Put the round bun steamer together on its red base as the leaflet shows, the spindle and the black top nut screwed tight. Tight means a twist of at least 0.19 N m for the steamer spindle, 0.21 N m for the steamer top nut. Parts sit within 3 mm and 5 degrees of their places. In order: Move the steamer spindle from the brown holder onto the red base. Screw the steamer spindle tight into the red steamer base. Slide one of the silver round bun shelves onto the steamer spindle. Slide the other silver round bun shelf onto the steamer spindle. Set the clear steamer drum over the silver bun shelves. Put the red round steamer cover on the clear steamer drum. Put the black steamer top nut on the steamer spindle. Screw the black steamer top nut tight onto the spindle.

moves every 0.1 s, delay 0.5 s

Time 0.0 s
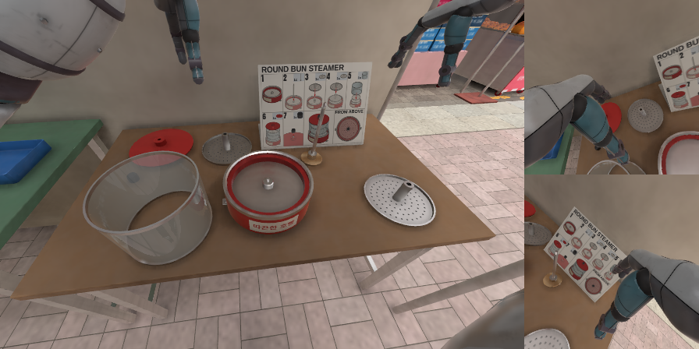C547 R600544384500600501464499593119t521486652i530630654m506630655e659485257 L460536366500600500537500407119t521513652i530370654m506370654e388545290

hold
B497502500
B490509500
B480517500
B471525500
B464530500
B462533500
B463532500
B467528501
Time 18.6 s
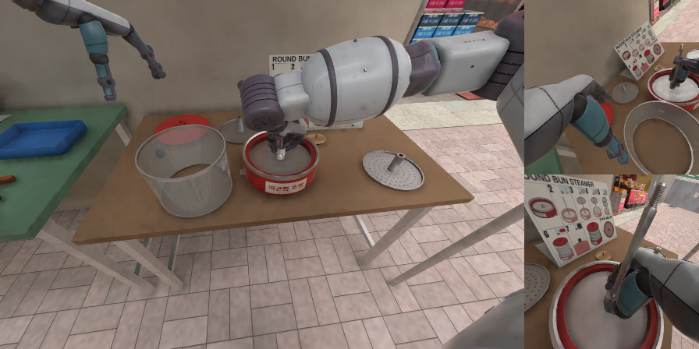C547 R513598374485594529590501543022t518533653i533573654m508576653e606525339 L424545368516599493461500408119t521514652i530370654m506370654e362556265

Rt505530491i498488496
hold
R500500500
hold
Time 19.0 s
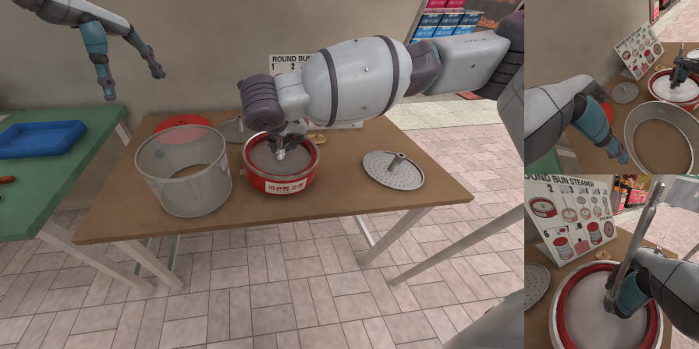C547 R513598373485594529590502543022t519533653i533574654m508576654e607525339 L423545368516598493461500408119t521514652i530370654m506370654e362556265

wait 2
R501501503t503526492i498488496m500488495
R501503506501500499500t501512497i499495498m500495498
Rt501500500i500501500m500501500
R501503505500499500500t501500500
R501503504500497500500i500502500
R501502502500494500500t501501499i500502500m500501500
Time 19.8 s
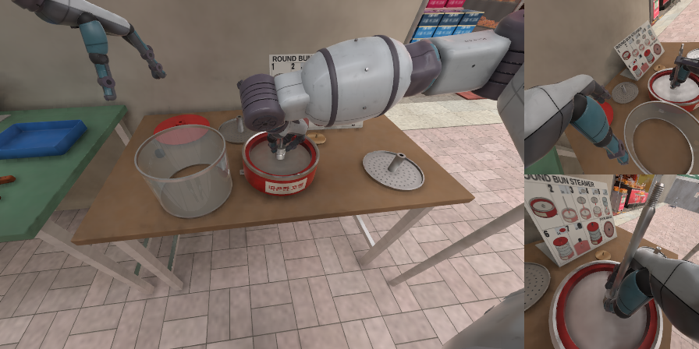C547 R513598373485594529590502543022t520534653i533575654m508577654e607525338 L424545368516598493461500408119t521514652i530370654m506370654e362555264

R501501500501485500500t501501499i500503500m500502500
R501501499501474501500t501499499i500507500m500506500
R502501500500459501500t501499500i500508501m500506500e552503469
R502500500500448501500t501500500
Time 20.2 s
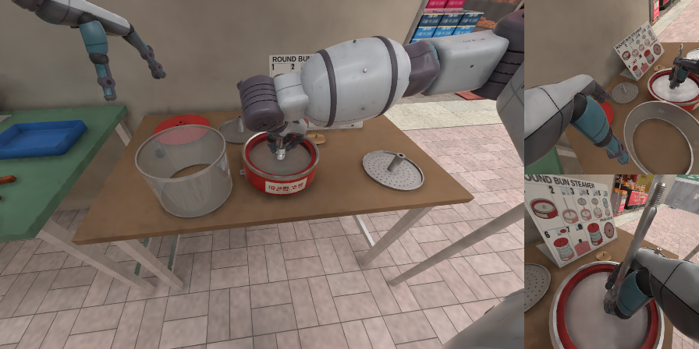C547 R513598374485594529590501544026t518530653i533574654m508578654e607525339 L424545368516599493461500408119t521514652i530370654m506370654e362556265

R502500501500445502500t501502501
R501499500500449502500m501500500
R501499501500454503500e544512460
R500499501500460503500t500502500
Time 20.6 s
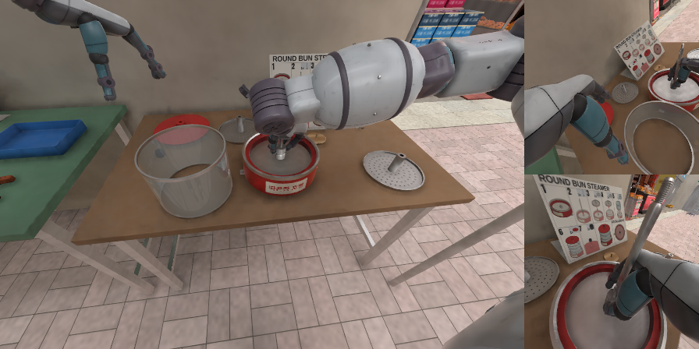C547 R513599374480594526579500561030t520529653i533578654m508580654e613524335 L424545368516598493461500408119t521514652i530370654m506370654e363555264

R501499502500465503500
R500499501500468502500e511492487 Le501500500
R500500501500469502500
R500499502500470502500
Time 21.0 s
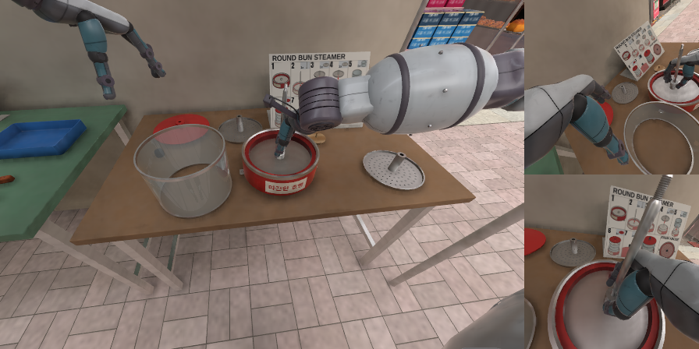C547 R512598374468595506521501598035t521529653i533584655m508585654e635526319 L424544368516599493461500408119t521514652i530370654m506370654e362555265

R500500502499472502500e496493503
R500499503499473502500
R499499502500473502500
R500501501500471501500
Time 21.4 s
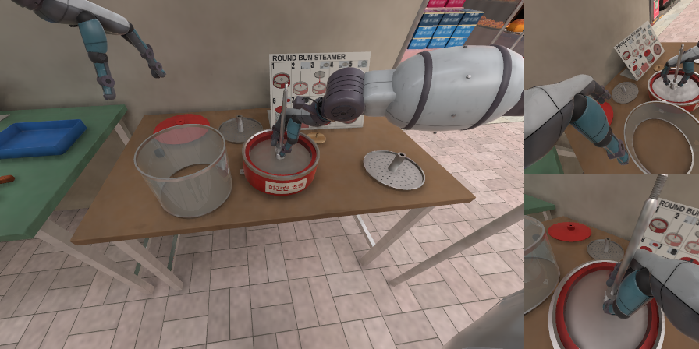C547 R513599373469594489470502595033t521531654i533584655m509584654e644527310 L423545368516598493461500408119t521514652i530370654m506370654e362556264

R499500502499469501500
R498499502499468501500
R498499502499468501500
R498499502499462500500e467508529
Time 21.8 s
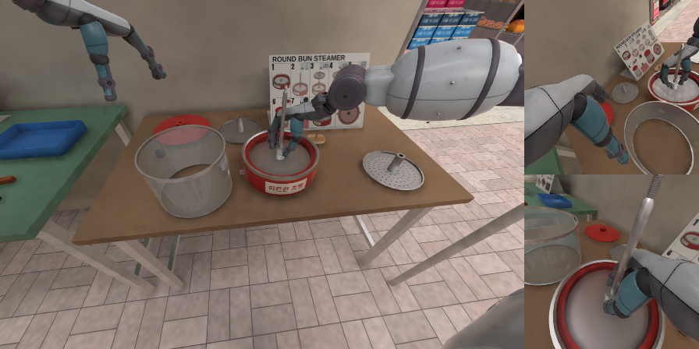C547 R513599373475594477435501576033t521531654i533584655m509584654e642525311 L423546368516599493461500408119t521514652i530370654m506370654e362556264

R497499502499453500500
R496500501499450500500
R495499502498456500500
R497499501498468500500
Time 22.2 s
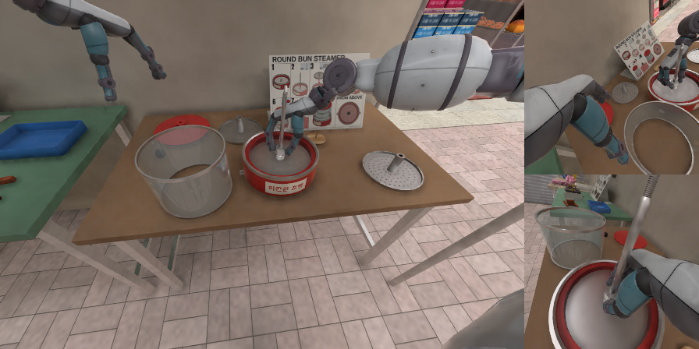C547 R513600374486594469410501543033t521531654i533584655m509584654e636526318 L423546368516599493461500408119t521514652i530370654m506370654e362556264

R499500500499484499500
hold
R501500500
hold
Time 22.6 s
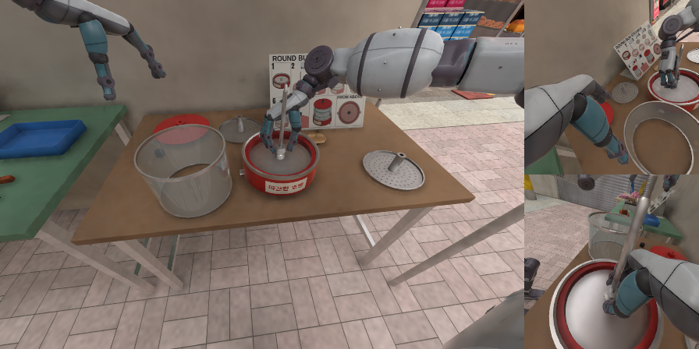C547 R513599374505594466401500485033t521531654i533584655m509584654e621528330 L424545368516599493461500408119t521514652i530370654m506370654e363556264

Rt500502500i500498500
Rt500506500i500495500m500496501
Ri500494500
R500500500500501500500t500505500i500500499m500495501
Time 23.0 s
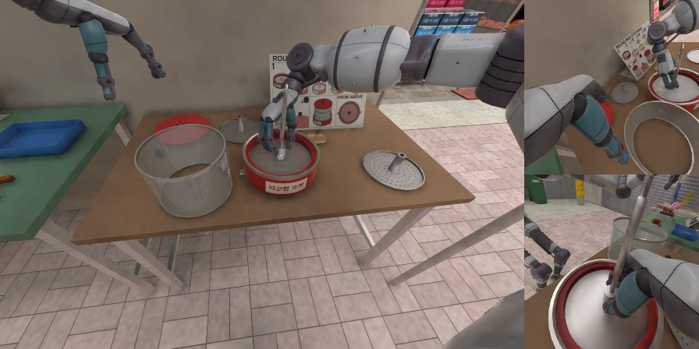C547 R513599374515594468409500458033t521531654i533584655m509584654e611528336 L424545368516598493461500408119t521514652i530370654m506370654e363556265

Rt500501499i500497499m500499499
R501500500500503500500t501507498i500495499m500497498
R501500500500505500500t501512497i499492499m499495498
R502500500500514500500t501512497m499494498
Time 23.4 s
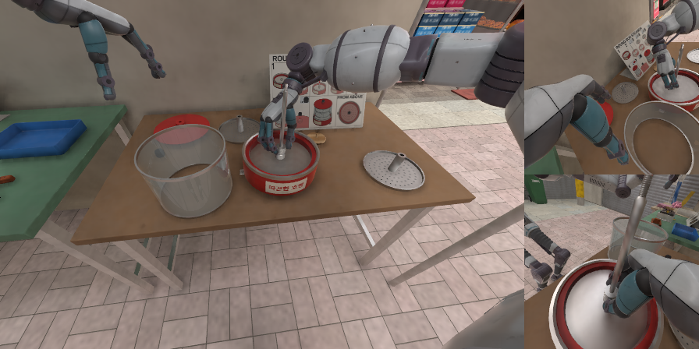C547 R513599374515593468409501458030t521533654i533583655m509584654e611528336 L424545368516598493461500408119t521514652i530370654m506370654e363556265

R502500501500524500500i499493498
R504500500500537500500t502512497i499493498
R505501499500548500500t502514496i499491498m500494498e552499463
R504500499501548501500t502517496m500493498e551500461
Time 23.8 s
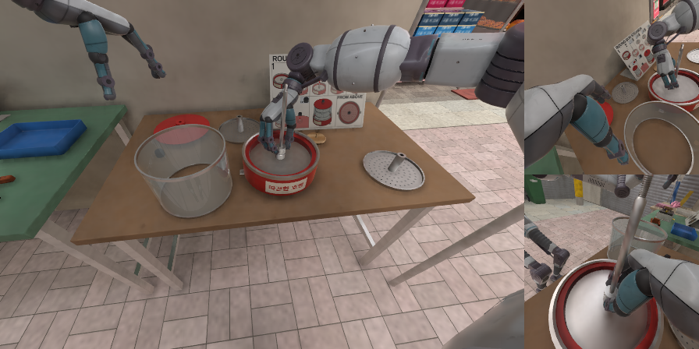C547 R513599374515593468408501460025t521536653i534581655m509581654e611528336 L424545368516598493461500408119t521514652i530370654m506370654e363556265

R503500498501542501500
R503501498501537500500i498491497
R502501498501534500500m500493497
R501501498501531501500
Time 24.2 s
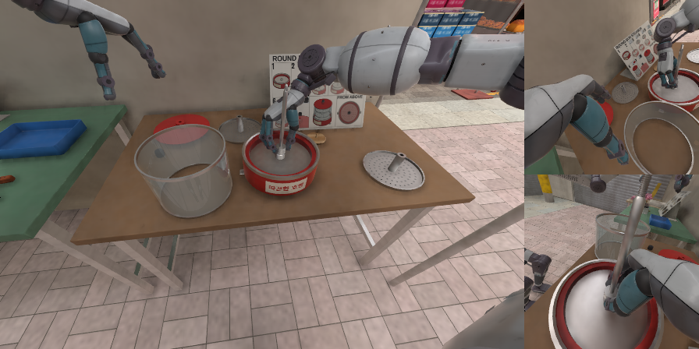C547 R513599374505593464401501490023t521537653i534580655m509580654e621527330 L424545368516598493461500408119t521514652i530370654m506370654e363556265

R501501498501526501500
R500501499500516500500
R499501500500507500500
R499501500t502514496i499492498m500495498
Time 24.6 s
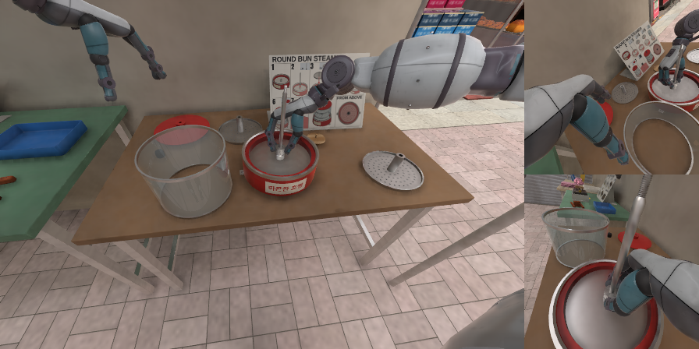C547 R513599374484593468412502548023t521537653i534580655m509580654e637526317 L423546368516598493461500408119t521514652i530370654m506370654e362556265

Rt502516495m500495498
Ri499492498m500494498
R500501500500505500500t502517495
R500501499500515499500e504502496
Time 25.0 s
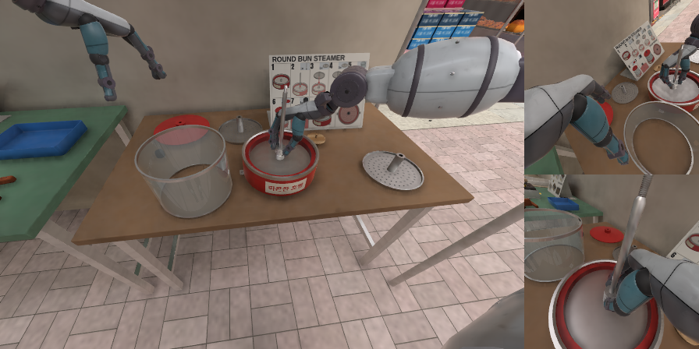C547 R514599374473593476435501576023t521537653i534580655m509580654e643523311 L423545368516598493461500408119t521514652i530370654m506370654e362556265

R500501498500523499500
R500501497501528499500e505506496
R500501497501530500500
R500501497501530500500
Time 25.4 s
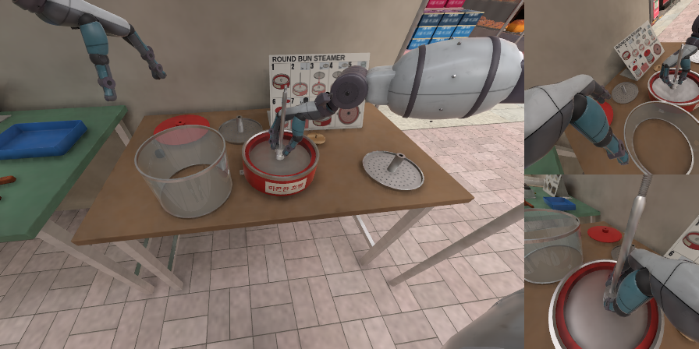C547 R514599373473593477436501577023t521537653i534580655m509580654e643523311 L423545368516598493461500408119t521514652i530370654m506370654e362556265

R499501497500533499500
R499501497500537499500e479496522
R498500497500541499500
R498501496500546499500
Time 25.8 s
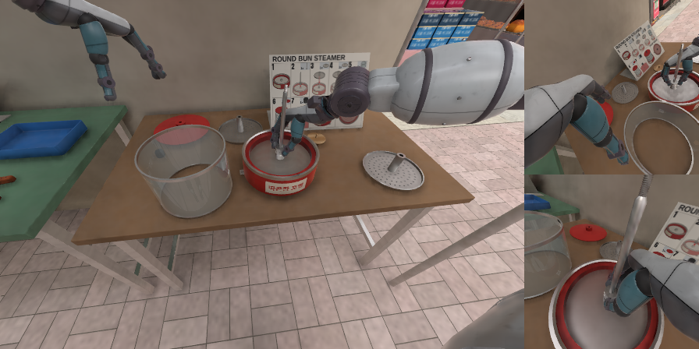C547 R514599373468593485459501591023t521537653i534580655m509580654e645524309 L423545368516598493461500408119t521514652i530370654m506370654e362556265

R497501496500549498500
R497500497500544497500e438488544
R497500498500535497500
R498500499500521498500
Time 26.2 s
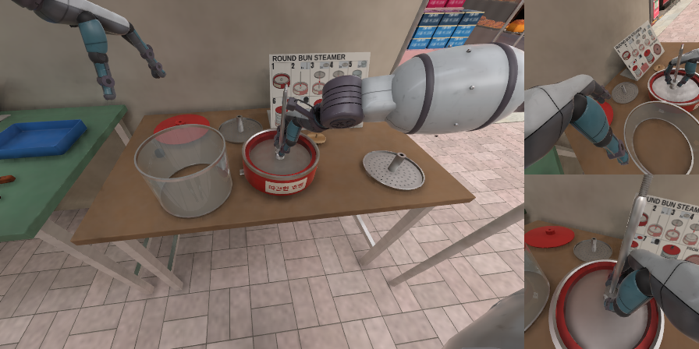C547 R514599372464593501505501600023t521537653i534580655m509580654e641524313 L424545368516598493461500408119t521514652i530370654m506370654e363556265

hold
hold
hold
Rt504514496m499494498
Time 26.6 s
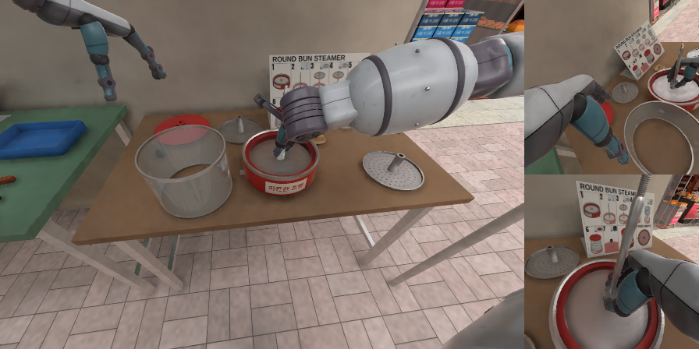C547 R513599372470593522563501578023t521537653i534580655m509580654e622519328 L423546368516598493461500408119t521514652i530370654m506370654e363556265

Rt502508498i499496499m500497499
Rt500501500i500499500m500499500
R500500500500499500500t499500500i500501500m500501500
R500500500500497500500t499500500m500501500
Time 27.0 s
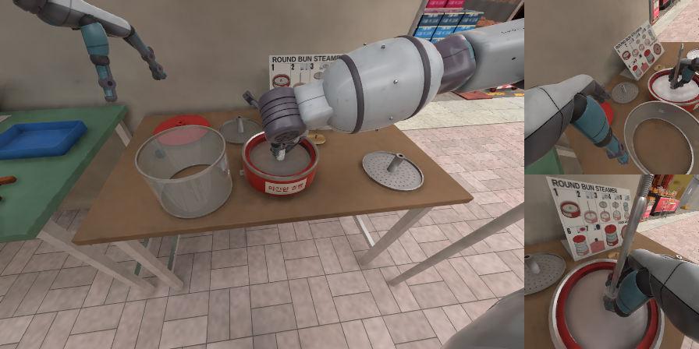C547 R513600372476593527576501565023t520537653i534580655m509580654e614519334 L423546368516599493461500408119t521514652i530370654m506370654e362556265

R501500500500492500500t500500499i500501500m500501500
R501500501500482500500t500499500i500501500m500501500
R502500502500470500500t500496500i500504500m500504500
R503500503500459501500t500497500
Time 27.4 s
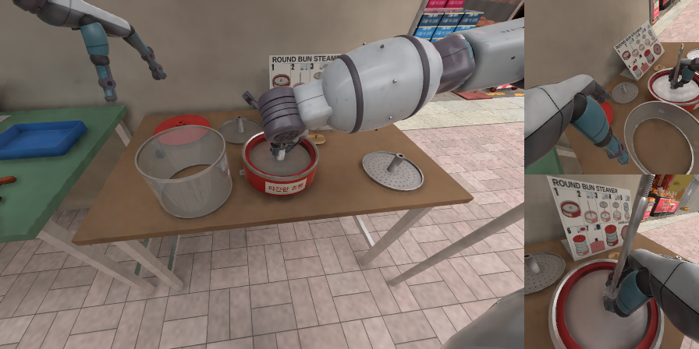C547 R513600372476593527576500565024t521536653i534581655m509580654e614519334 L423546368516598493461500408119t521514652i530370654m506370654e362556264

R503500504500453501500i500502500m501503500e559517455
R503500504500453501500m501500500e551518457
R502500504500456502500t501499500m500499500
R500499503500460502500
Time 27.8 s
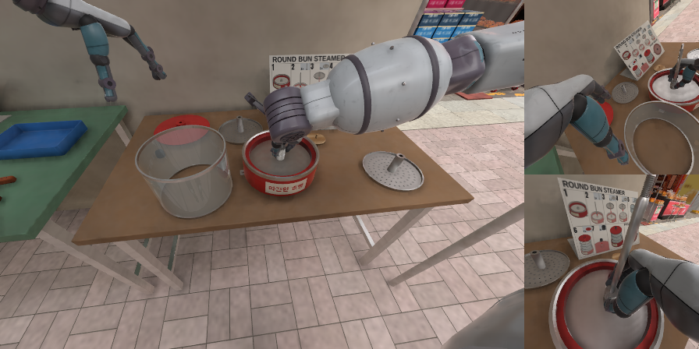C547 R513600372474594524568500574027t521535653i534582655m509582654e618519331 L423546368516598493461500408119t521514652i530370654m506370654e363556264

R500499503500466502500
R500498503500471502500i499500500
R500499503499473502500
R500500503499474501500
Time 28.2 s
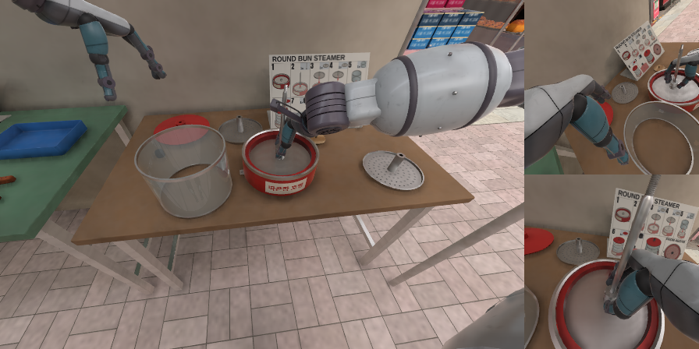C547 R513599373466594504514500599033t520532653i534585655m510586654e637523316 L423545368516598493461500408119t521514652i530370654m506370654e362556265

R499499503500474501500
R499499503500474501500
R499499503499474501500e491507511
R498500502499474501500e489513514
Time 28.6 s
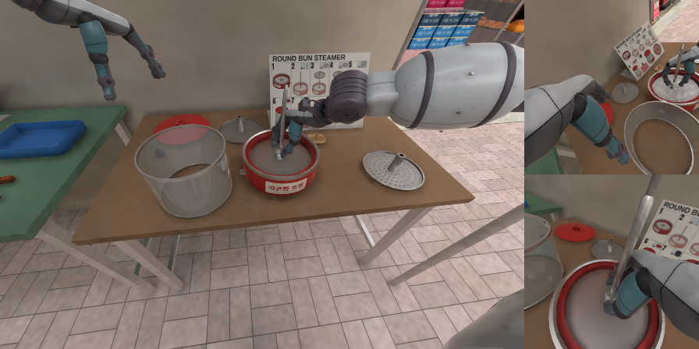C547 R513599373468594488465500594033t521531653i534585655m509585654e644524309 L423545368516598493461500408119t521514652i530370654m506370654e363556265

R498500502499471501500
R497499502499466501500
R497499502499463501500
R496500502499458501500e462509533
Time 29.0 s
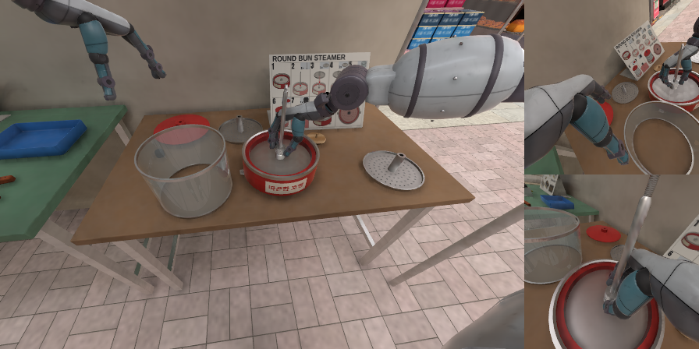C547 R513599373474594477434500575033t521531653i533585655m509585654e642522311 L424545368516599493461500408119t521514652i530370654m506370654e363556265

R496500501499451500500e449508540
R495500500499451500500e445504539
R495499500499458500500e450501532
R497500500499473499500e465502521
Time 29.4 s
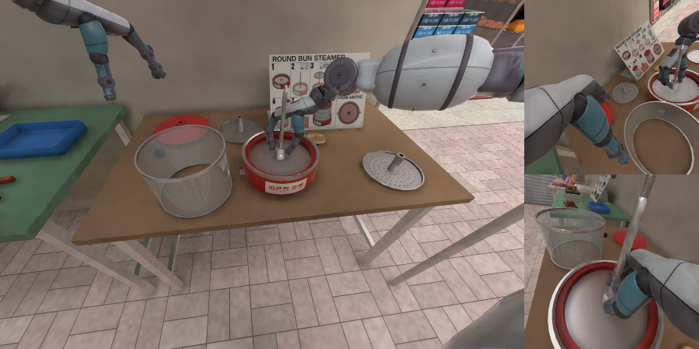C547 R513599374485594468410500543033t521531653i533585655m509585654e636526318 L423545368516599493461500408119t521514652i530370654m506370654e362556265

R499499500499487499500
hold
hold
hold
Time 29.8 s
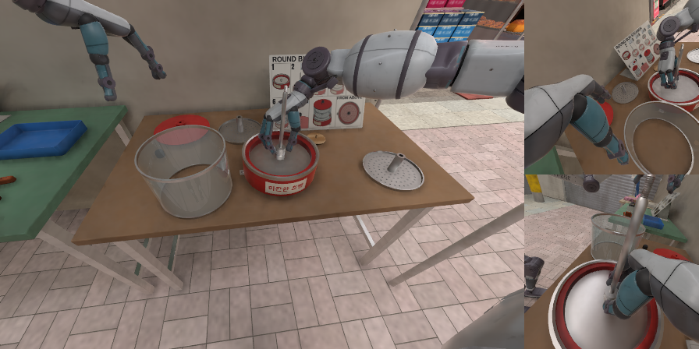C547 R513599374506594466402499481033t521531653i533585655m509585654e619529331 L423545368516599493461500408119t521514652i530370654m506370654e362556264

R499500500500501499500t500501500i500497500m500498500
R500500500t500504500i500494500m500495500
R500500500500501500500
R501500500500502500500t500504500i500494499m500495500
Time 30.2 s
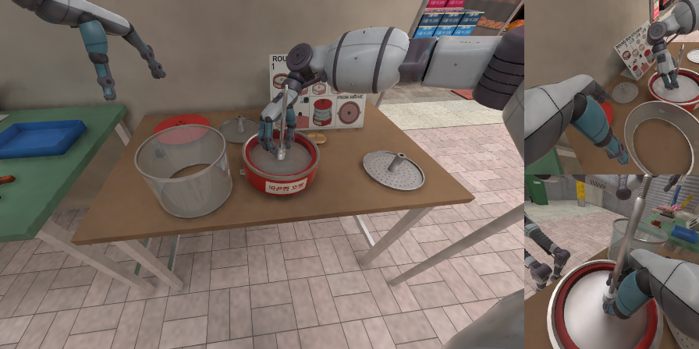C547 R512599374514594468410499457033t521531653i533585655m509585654e611529337 L423545368516598493461500408119t521514652i530370654m506370654e363556265

R500500500500503500500t500498500i500499499m500495500
R501500500500505500500t501500500i500498500m500499500
R502500500500514500500t501506499i500495499m500498499
R503501500500525500500t501514497i499493499m499496498
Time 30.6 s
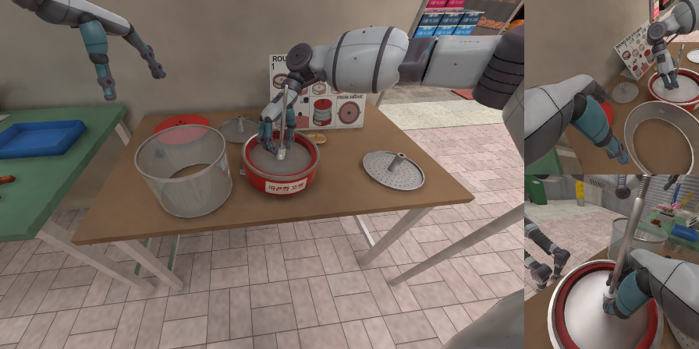C547 R512599374515593468409500458030t521532653i533582655m509583654e611529336 L424545368516598493461500408119t521514652i530370654m506370654e363556265

R504501499500539500500t501517496i499491497m499493497
R505500499501549500500t502515496
R504500498501548501500t502516496i499491497m500492497
R503500497501542501500
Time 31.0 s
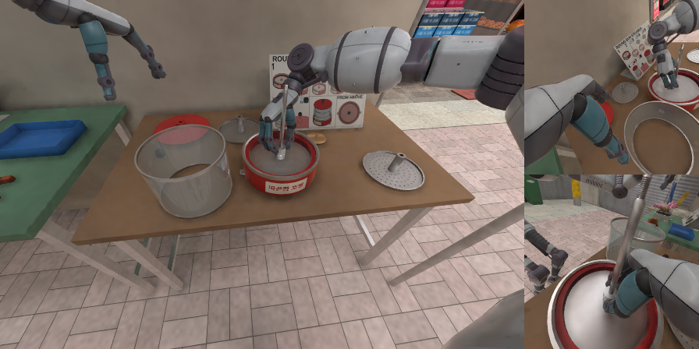C547 R512599374513593467408500462027t521532653i534580655m509579655e612529336 L424545368516598493461500408119t521514652i530370654m506370654e363556265

R502501497501537501500e531498471
R502501497501533500500t503515496
R501501497500529501500
R500501497500527501500
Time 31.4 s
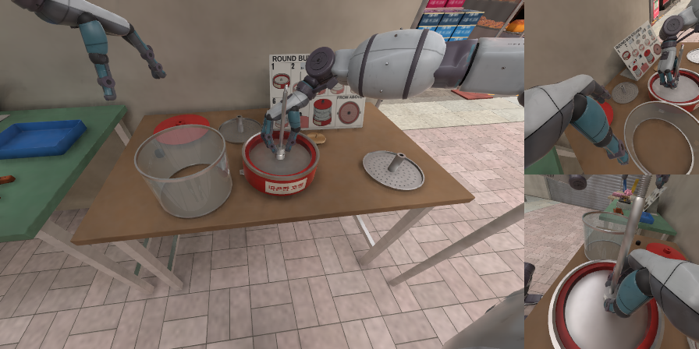C547 R513599374498593464400501510023t521536653i534579655m508578654e627527326 L423545368516598493461500408119t521514652i530370654m506370654e363556264

R500501497500526500500
R500501496501527500500e508502491
R500501496501528500500t504515496e506508494
R500501496501529500500
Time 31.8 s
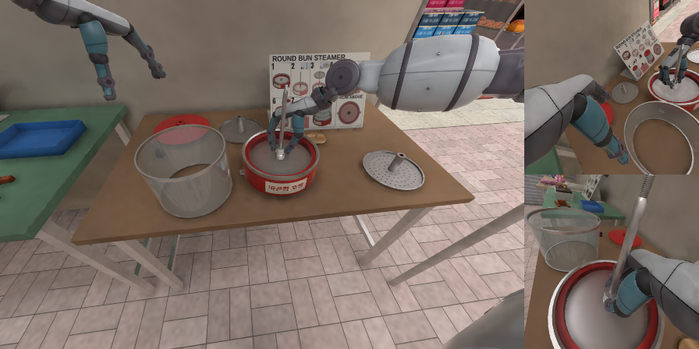C547 R513599374480594471419501559022t520536653i534578654m509578654e640525314 L423545368516598493461500408119t521514652i530370654m506370654e362556265

R499501497500529499500
R498501496500531499500
R498501496500535499500
R498500496501539500500e475494525
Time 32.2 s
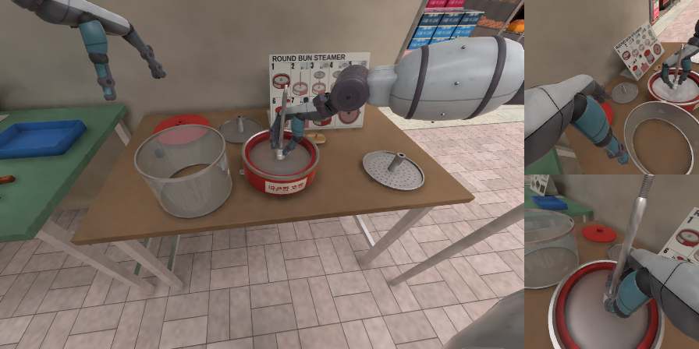C547 R513599373470593481446500584022t520536653i534578654m509578654e644523309 L424545368516598493461500408119t521514652i530370654m506370654e363556265

R497500496501543499500e461492536
R496500496501548499500
R495500497500548499500
R495500498500541498500
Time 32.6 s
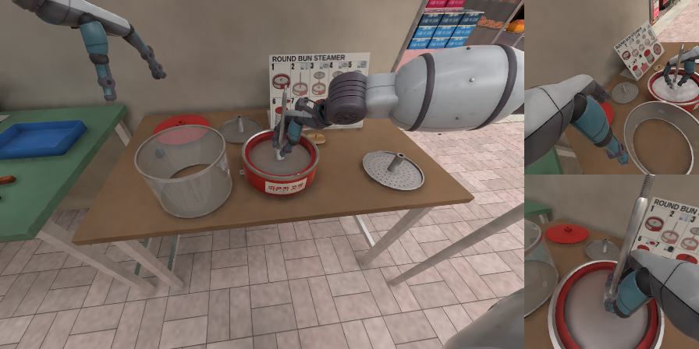C547 R513599373465593494484501599022t520536652i534578654m509579654e644525310 L423545368516599493461500408119t521514652i530370654m506370654e362556265

R496500499500529498500t505515496i498490497
R497500499500515498500
hold
hold
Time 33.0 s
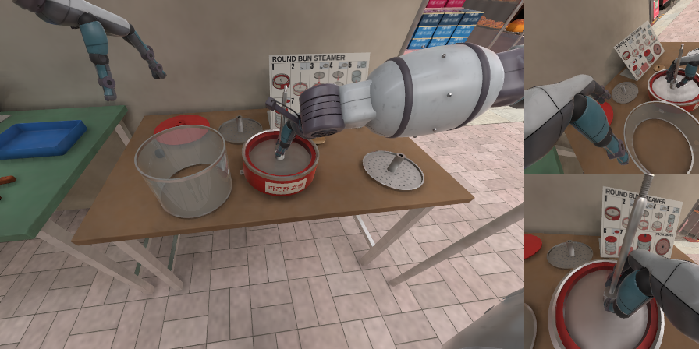C547 R513599372467593515542501591022t521536653i535578654m509578654e630522322 L423545368516599493461500408119t521514652i530370654m506370654e362556265

hold
Rt503512497i498492498m500494498
R498500501500499500500t501505499i499497499m500498499
R499500501500497500500t500499500i501500500m500501500
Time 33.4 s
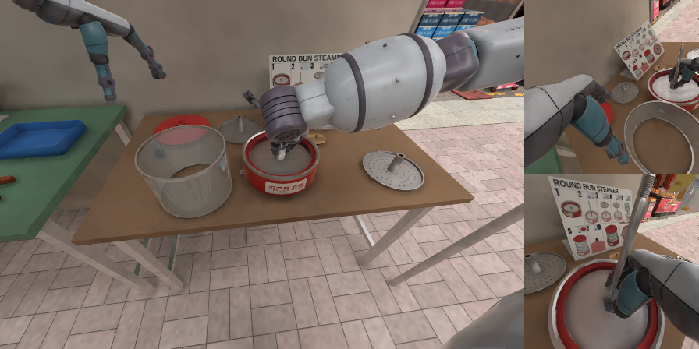C547 R513599372477593527576500565022t521536653i534578654m509578654e614518333 L423545368516598493461500408119t521514652i530370654m506370654e363556265

R499500501500494500500i500501500
R499500501500486500500t500499500m500501500
R500500501500476500500i500501500m500501500e535506480
R502500502500463501500t500497500i500502500m500502500
R503501503500454502500i500503500
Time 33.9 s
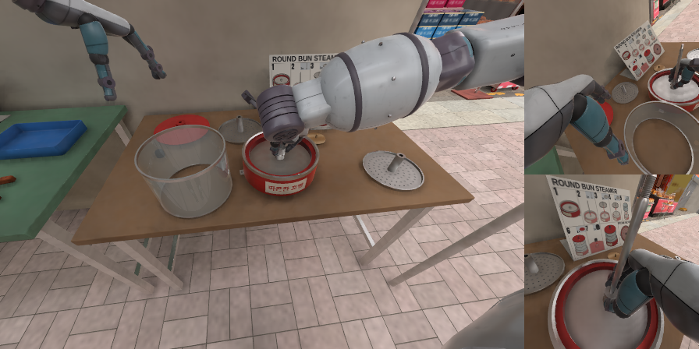C547 R513599372477594527576500565023t521536653i534579655m509579654e613518334 L423545368516599493461500408119t521514652i530370654m506370654e362556265

R502499503500452502500m500501500
R502499503500456502500t501500500i500501500
R501499503500459502500i500501500m500502500
R500500503500465502500i500501500
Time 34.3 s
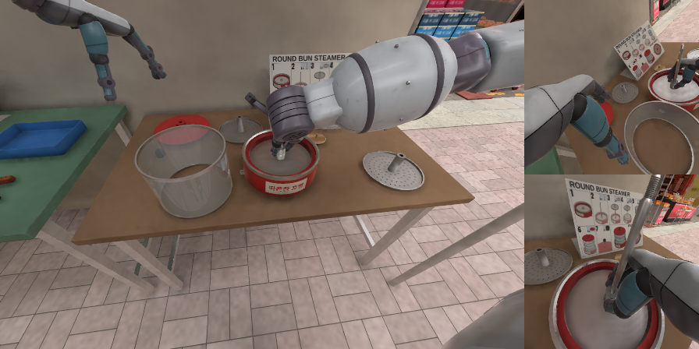C547 R513599372473594522563499578027t521534653i534581655m509581655e620518330 L424545368516598493461500408119t521514652i530370654m506370654e363556264

R500499503500470502500
R500499502499473502500
R500500502499473501500t500499501
R500500503500473501500i499501500
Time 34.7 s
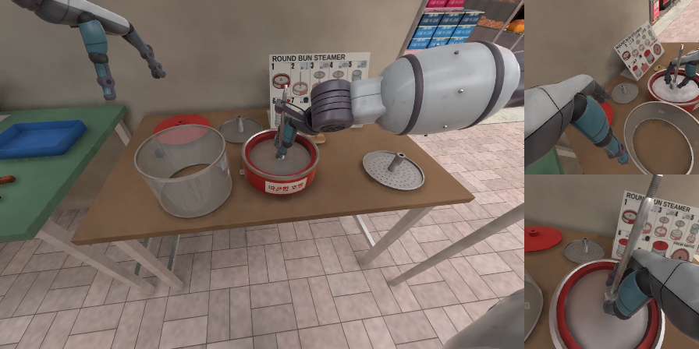C547 R513599372466594502505500600031t521531653i534583655m509583655e639523314 L423545368516599493461500408119t521514652i530370654m506370654e362556265

R499500503500474501500
R499500503499474501500e492506510
R499500503499474501500e490514513
R499500502499473501500
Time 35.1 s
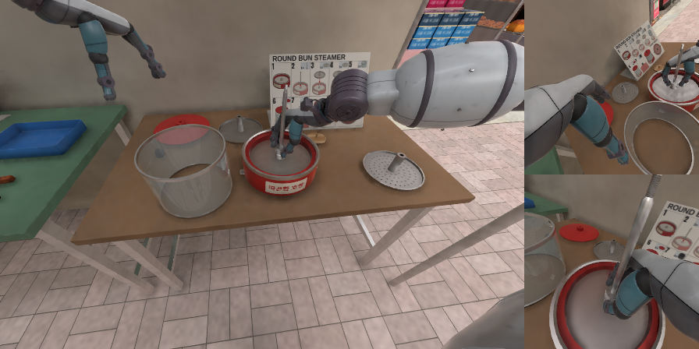C547 R513599373468594486461500592032t522532653i534584655m509585655e644523309 L424545368516598493461500408119t521514652i530370654m506370654e363556265

R498500502499469501500
R497499502499465500500e474508525 Le500500500
R496499502499461500500
R496500501499454500500
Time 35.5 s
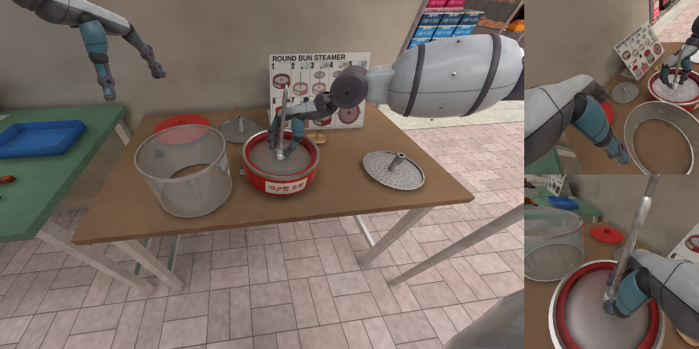C547 R513599373475594476430500572034t522531654i533585655m509585655e642522312 L424545368516599493461500408119t521514652i530370654m506370654e363556265

R495499501499449500500
R495499500498454500500
R495499500498465499500
R498500499499481499500
